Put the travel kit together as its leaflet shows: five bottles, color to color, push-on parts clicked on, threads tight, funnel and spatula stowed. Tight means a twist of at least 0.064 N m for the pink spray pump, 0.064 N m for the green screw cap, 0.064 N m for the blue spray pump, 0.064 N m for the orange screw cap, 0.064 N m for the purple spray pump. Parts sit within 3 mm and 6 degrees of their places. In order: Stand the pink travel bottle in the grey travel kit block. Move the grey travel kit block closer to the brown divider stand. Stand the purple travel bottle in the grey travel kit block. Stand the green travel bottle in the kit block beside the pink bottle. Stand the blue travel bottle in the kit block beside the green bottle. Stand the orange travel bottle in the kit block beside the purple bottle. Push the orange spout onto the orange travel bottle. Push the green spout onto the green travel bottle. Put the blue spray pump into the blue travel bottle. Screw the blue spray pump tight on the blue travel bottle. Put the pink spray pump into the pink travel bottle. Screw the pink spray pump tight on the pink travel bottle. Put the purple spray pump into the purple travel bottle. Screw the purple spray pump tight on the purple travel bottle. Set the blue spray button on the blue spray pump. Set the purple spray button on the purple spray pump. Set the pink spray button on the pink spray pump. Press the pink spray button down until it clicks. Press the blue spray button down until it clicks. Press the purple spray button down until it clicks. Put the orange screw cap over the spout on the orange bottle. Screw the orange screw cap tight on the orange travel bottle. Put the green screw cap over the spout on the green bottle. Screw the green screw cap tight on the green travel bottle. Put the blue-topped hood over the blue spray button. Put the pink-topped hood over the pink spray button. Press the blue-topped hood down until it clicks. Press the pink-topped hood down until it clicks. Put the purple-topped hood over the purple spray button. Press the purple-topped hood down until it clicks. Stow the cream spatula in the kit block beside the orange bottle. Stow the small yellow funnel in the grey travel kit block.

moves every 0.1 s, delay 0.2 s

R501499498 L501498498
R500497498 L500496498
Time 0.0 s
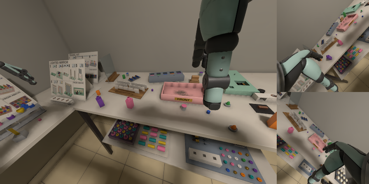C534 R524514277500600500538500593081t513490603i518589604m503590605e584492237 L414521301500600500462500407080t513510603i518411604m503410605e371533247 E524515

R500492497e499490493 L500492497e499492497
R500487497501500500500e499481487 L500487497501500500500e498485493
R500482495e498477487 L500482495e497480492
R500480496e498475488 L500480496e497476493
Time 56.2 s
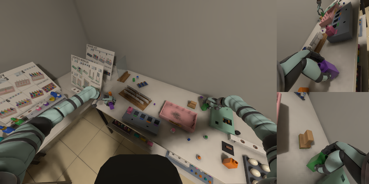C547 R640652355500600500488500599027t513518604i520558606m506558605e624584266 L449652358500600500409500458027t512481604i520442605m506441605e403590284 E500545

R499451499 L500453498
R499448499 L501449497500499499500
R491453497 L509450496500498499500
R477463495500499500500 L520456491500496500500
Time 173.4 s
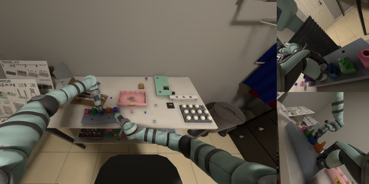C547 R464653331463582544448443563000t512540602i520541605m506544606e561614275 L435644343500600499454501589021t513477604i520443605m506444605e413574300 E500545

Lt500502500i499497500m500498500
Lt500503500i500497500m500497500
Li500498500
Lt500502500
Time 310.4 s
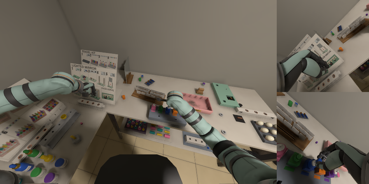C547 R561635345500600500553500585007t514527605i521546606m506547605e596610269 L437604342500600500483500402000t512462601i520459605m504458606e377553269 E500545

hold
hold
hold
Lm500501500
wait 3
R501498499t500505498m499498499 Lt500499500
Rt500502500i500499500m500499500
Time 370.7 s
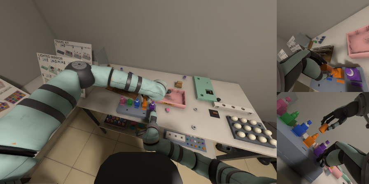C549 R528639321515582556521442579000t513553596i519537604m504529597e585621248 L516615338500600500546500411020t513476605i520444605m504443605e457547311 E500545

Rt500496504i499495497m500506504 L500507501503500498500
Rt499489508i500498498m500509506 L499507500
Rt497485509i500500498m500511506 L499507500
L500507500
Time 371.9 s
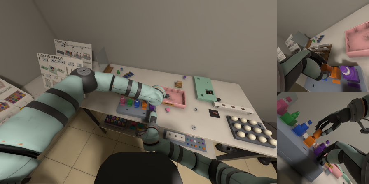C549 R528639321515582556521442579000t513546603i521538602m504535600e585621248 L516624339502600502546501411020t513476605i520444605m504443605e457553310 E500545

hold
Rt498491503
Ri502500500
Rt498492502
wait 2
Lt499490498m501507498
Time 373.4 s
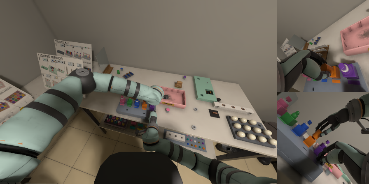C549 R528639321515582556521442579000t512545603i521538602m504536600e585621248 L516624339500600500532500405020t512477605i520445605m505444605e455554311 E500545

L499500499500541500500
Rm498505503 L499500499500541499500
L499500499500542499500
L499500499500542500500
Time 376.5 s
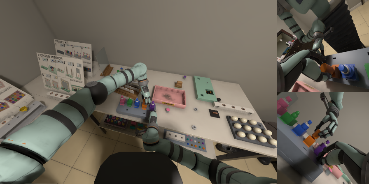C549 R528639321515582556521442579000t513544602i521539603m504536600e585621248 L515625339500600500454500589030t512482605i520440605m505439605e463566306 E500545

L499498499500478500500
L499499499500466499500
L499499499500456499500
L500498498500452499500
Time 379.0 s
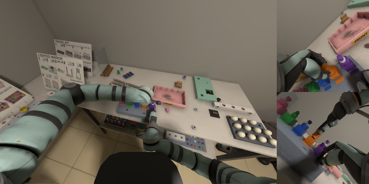C549 R528639321515582556521442579000t513544602i521539603m504536600e585621248 L516624339500600500493500400022t512478605i521443606m505444606e440569308 E500545

Lt501487497i499506499m500505498
hold
L500499499500507500500t501489497i499506498
L500499499500517500500
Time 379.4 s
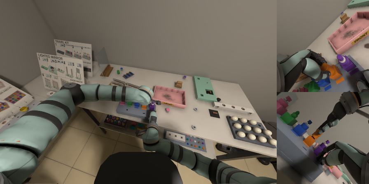C549 R528639321515582556521442579000t513544602i522539603m504536600e585621248 L516624339500600500493500400020t513476605i520443606m505443605e440569308 E500545

L499499499500529500500
L499499500500538500500e476490499
L500499499500541500500
L500499499500542500500
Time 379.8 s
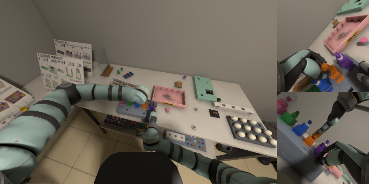C549 R528639321515582556521442579000t513544602i522539603m504536600e585621248 L516625339500600500468500405020t513476605i520443605m505444605e434568307 E500545

L500499499499543500500
L499499500499543499500
L499499500500541499500
L500499500500541500500
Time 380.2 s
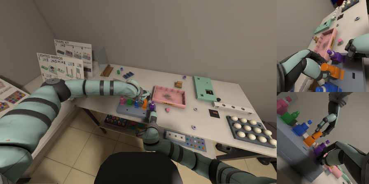C549 R528639321516582556521442579000t513544602i522539603m504536600e585621248 L516625339499600500417499444020t513476605i520443605m505444605e428562308 E500545

L501499500500542500500
L501499499500543499500
L500499498500543499500
L500499498500543500500t499489497
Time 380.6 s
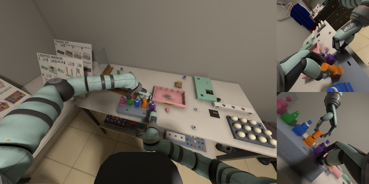C549 R528639321516582556521442579000t513544602i522539603m504536600e585621248 L516625339499600500400499504020t513476605i520443605m505444605e431564308 E500545

L501499498500542500500
L500499498500541501500
L500499499501534501500
L500499499501525501500t500492498i500504499m500504499
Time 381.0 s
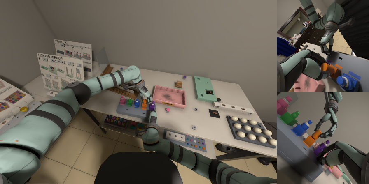C549 R528639321516582556521442579000t513544602i522539603m504536600e585621248 L516625339501600499423501564020t512476605i520443605m505444605e447568308 E500545

L500498498501514501500t500497500i500502500m500502500
Lt500501500i500499500m500499500
L499499499t500501500
Lt500501500i500498500m500498500
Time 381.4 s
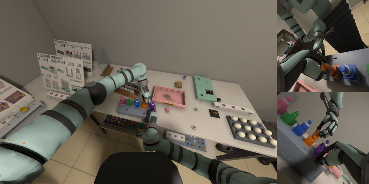C549 R528639321515582556521442579000t513544602i522539603m504536600e585621248 L516625339501600500453501589021t512477605i520443605m505444605e462567307 E500545

Lt500502500i500497500m500497500
Lt500503500i500497500m500497500
hold
Li500501500
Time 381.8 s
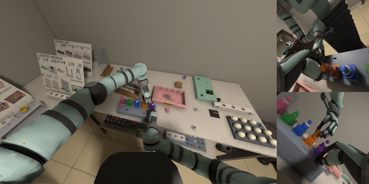C549 R528639321515582556521442579000t513544602i522539603m504536600e585621248 L516625339500600500454500589026t512479605i520441605m505441605e463567306 E500545

Lt500502500i500501500
L499498499500499500500t501501500
L499498499500491500500i500499500
L499499499500480500500
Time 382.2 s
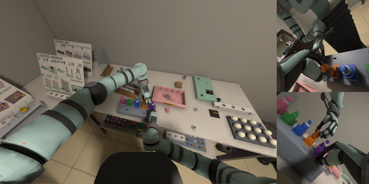C549 R528639321515582556521442579000t513544602i522539603m504536600e585621248 L516625339500600500454500589029t512481605i520440605m505439605e463567306 E500545

L499499500500467500500
L499499500500457500500
L499499499500453499500
L499499499500452499500
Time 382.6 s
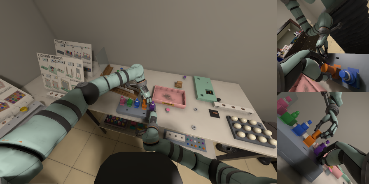C549 R528639321515582556521442579000t513544602i522539603m504536600e585621248 L516625339499600500430499571030t513482605i520439605m505439605e451568308 E500545

L500499499500452499500e464488498
L500499499500452499500
L500499499500453499500
L500499498500454499500
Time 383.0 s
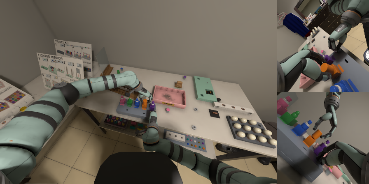C549 R528639321516582556521442579000t513544602i522539603m504536600e585621248 L516625339499600500400499505030t513482605i520439605m505439605e432567307 E500545

L500498499500454500500
L501498500500452500500
L501498501501451499500
L500498501501452500500
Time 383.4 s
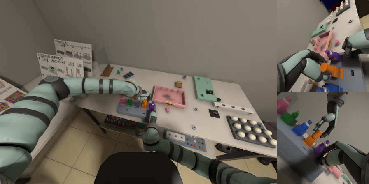C549 R528639321516582556521442579000t513544602i522539603m504536600e585621248 L516625339499600499421499439030t513482605i520439605m505439605e428561308 E500545

L500498500501460500500
L500498500501470500500
L500499500500482501500
hold
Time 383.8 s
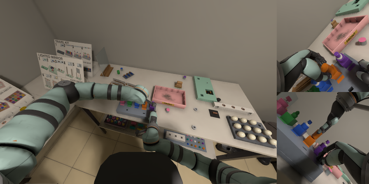C549 R528639321515582556521442579000t513544602i522539603m504536600e585621248 L516625339501600500478500403030t513482605i520439605m505439605e437567308 E500545

hold
Lt500497500i500501500m500502500
Lt500493500i500504500m500505500
hold
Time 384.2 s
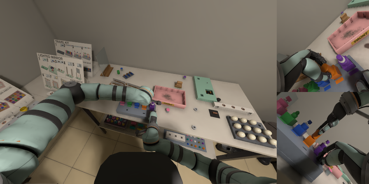C549 R528639321515582556521442579000t513544602i522539603m504536600e585621248 L516625339500600500493500400029t513481605i520439605m505440605e440568308 E500545

Lt500494500i500504500m500505500
Lt500500499i500505500m500501500
Lt500496499i499500500m500501499
Lt500492498i499501500m500503499
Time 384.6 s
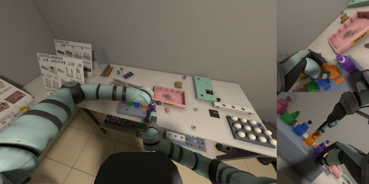C549 R528639321515582556521442579000t513544602i522539603m504536600e585621248 L516625339500600500493500400022t513477605i520443605m505443606e440568308 E500545

Lt501487497i499502499m500505498
Lt501490498m500504499
L499499499500507500500i500504499
L499499499500516500500m500505498
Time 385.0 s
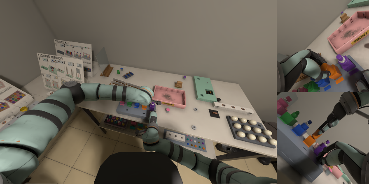C549 R528639321515582556521442579000t513544602i522539603m504536600e585621248 L516625339500600500493500400020t513476605i520443605m505443605e440568308 E500545

L500499499500527500500
L500499499500537500500
L499499499500541499500t500490497i499505499
L499499499500542499500t500489497m500506499
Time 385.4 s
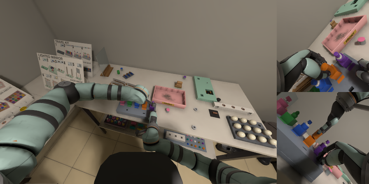C549 R528639321515582556521442579000t513544602i522539603m504536600e585621248 L516625339499600500462499407020t513476605i520443605m505443605e435567308 E500545

L500500499500543500500
L500499500499543500500m500506498
L500499500499542500500
L500499500500541500500
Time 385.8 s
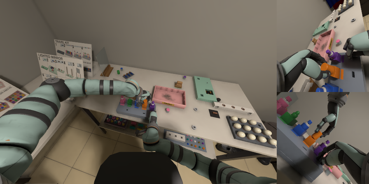C549 R528639321516582556521442579000t513544602i522539603m504536600e585621248 L516625339499600500414499449020t513476605i520443605m505444606e428563307 E500545

L500499500500542499500
L501499499500543499500
L501499498500543499500
L501499498500543500500
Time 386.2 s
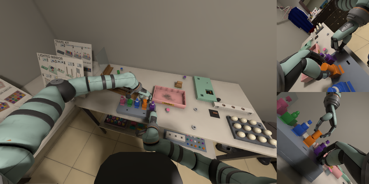C549 R528639321516582556521442579000t513544602i522539603m504536600e585621248 L516625339500600500401500511020t513476605i520443605m505444605e431564308 E500545

L500499498500543500500
L500499498500541500500
Ri504500500 L500499498501535501500
Rm499505504 L500499499501526501500t499490498m500505499
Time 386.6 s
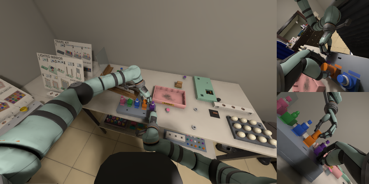C549 R528639321516582556521442579000t513544602i522539603m504536600e585621248 L516625339501600499428501569020t513476605i520443605m505444605e447568308 E500545

L500498499501515501500t500496499i500502499m500502499
Ri503499500 Lt500501500i500499500m500499500
L499499499
Lt500501500i500498500m500498500
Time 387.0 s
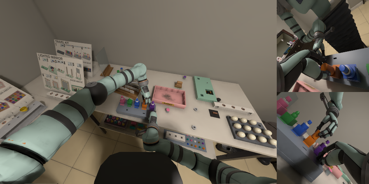C549 R528639321515582556521442579000t513544602i522540603m504536600e585621248 L516625339501600499454501589021t513477605i520443605m505443605e463567306 E500545

Lt500502500i500497500m500498500
Lt500503500i500496500m500496500
Lt500503500i500498500
Lm500499500
Lt500502500i500501500
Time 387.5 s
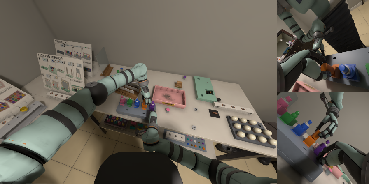C549 R528639321515582556521442579000t513544602i522540603m504536600e585621248 L516625339500600500454500589027t513479605i520440605m505440605e463567306 E500545

hold
hold
L499499499500490500500
L499499499500478500500
L499498499500466500500
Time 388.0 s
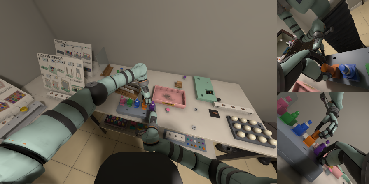C549 R528639321515582556521442579000t513544602i522540603m504536600e585621248 L516625339500600500452500588030t513482605i520440605m505439605e460567307 E500545

L499498499500456500500
L499499499500453499500e449501499
Ri502499499 L499499499500452499500
L500498499500451499500
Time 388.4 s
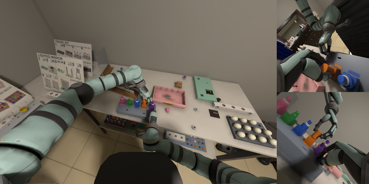C549 R528639321515582556521442579000t513544602i522540603m504536600e585621248 L516625339499600500417499556030t513482605i520440605m505439605e445569308 E500545

L500499499500452499500
L500499499500454499500e488481502
L500498498500454500500e493500498
L500498499500453500500
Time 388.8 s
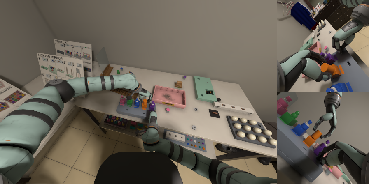C549 R528639321516582556521442579000t513544602i522540603m504536600e585621248 L516625339499600500401499485030t513482605i520440605m505439605e429563308 E500545

L500498501501452499500
L501498501501451499500
L500498500501452500500
L500498500501461501500
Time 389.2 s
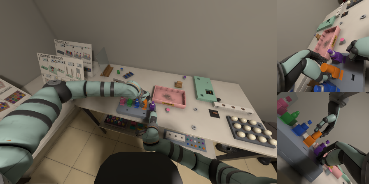C549 R528639321516582556521442579000t513544602i522540603m504536600e585621248 L516625339500600499435499424030t513482605i520440605m505439605e429566307 E500545

L500499500501471501500
L499499500500484501500
hold
hold
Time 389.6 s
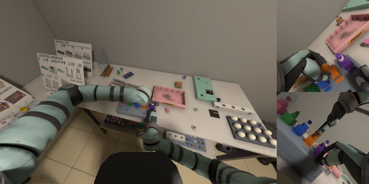C549 R528639321515582556521442579000t513544602i522540603m504536600e585621248 L516625339501600500491500400030t513482605i520440605m505439605e439570307 E500545

Lt500496500i500502500m500502500
L500499499t500493500i500505500m500505500
Lm500505500
Lt500494500i500505500m500505500
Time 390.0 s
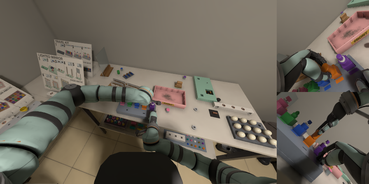C549 R528639321516582556521442579000t513544602i522540603m504536600e585621248 L516625339500600499493500400027t513480605i520441605m505440605e440570307 E500545

Lt500497499i499501500m500501500
Lt500491497i499503499m500503498
Lt501486495i499505498m500505497
Lt501485495i499507498m500507497
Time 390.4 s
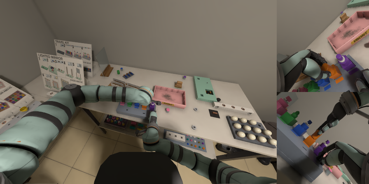C549 R528639321515582556521442579000t513544602i522540603m504536600e585621248 L516625339500600500493500400022t513478605i520443606m505443606e440570307 E500545

hold
L500499499500507500500t501487496
L500499499500517500500
L499499499500529500500e480493500
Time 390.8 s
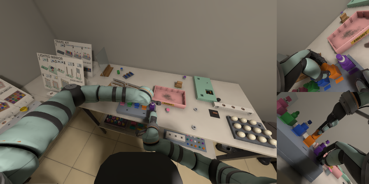C549 R528639321515582556521442579000t513544602i522540603m504536600e585621248 L516625339500600499491499400020t513476604i520443605m506443605e440570307 E500545

L499499500500538500500
L500499500500541499500
L500499499499542499500
L500499499499543500500
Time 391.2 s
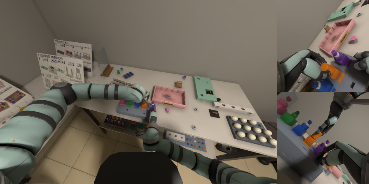C549 R528639321516582556521442579000t513544602i522540603m504536600e585621248 L516625339499600500447499415020t513476604i520443605m506443605e432568307 E500545

L500499500500543500500
Rm499505503 L500499500500542499500
L500499500500541499500
L500499499500542500500
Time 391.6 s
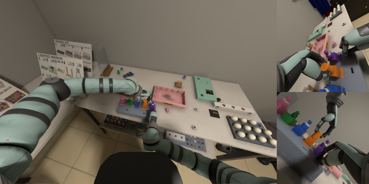C549 R528639321516582556521442579000t513544602i522540603m504536600e585621248 L516625339499600500406499465020t513476604i520443605m506444605e428562307 E500545

L500499499500543500500
L501499498500543499500
L501499498500542500500
L500499498500542500500
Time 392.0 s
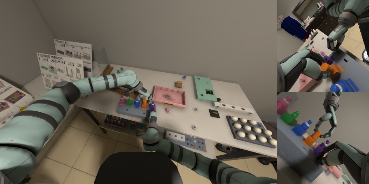C549 R528639321516582556521442579000t513544602i522540603m504536600e585621248 L516625339500600500407500536020t513476604i520443605m506444605e438568308 E500545

L500499499500541500500
L500499499500534501500
L500499498501525501500t500490498i499506499m499505499
L500499498501514501500t500496499i500502499m500502499
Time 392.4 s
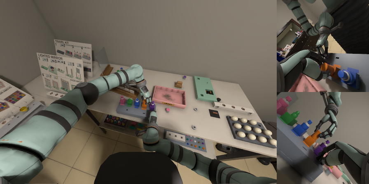C549 R528639321516582556521442579000t513544602i522540603m504536600e585621248 L516625339501600499439501579020t513476604i520443605m506444605e453568308 E500545

Lt500501500i500499500m500499500
Li500498500
Lt500501500i500498500m500498500
Lt500502500i500497500m500497500
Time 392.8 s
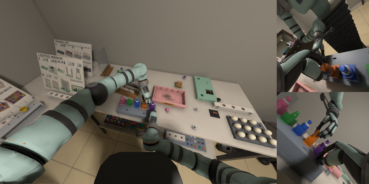C549 R528639321515582556521442579000t513544602i522540603m504537600e585621248 L516625339500600499454501589022t513478604i520443605m505443605e463567306 E500545

Lm500497500
Li500499500
L499498499500499500500
L499498499500491500500m500501500
L499499499500480500500m500501500
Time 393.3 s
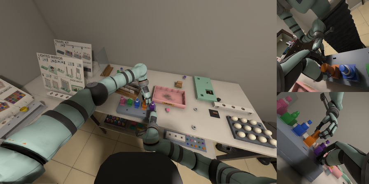C549 R528639321515582556521442579000t513544602i522540603m504537600e585621248 L516626339500600499454500589027t513480604i520440605m505440605e463567306 E500545

L499499499500468500500t500501500
L499499500500457500500t500502500m500499500
L499499500500452500500m500499500
L499499499501452499500
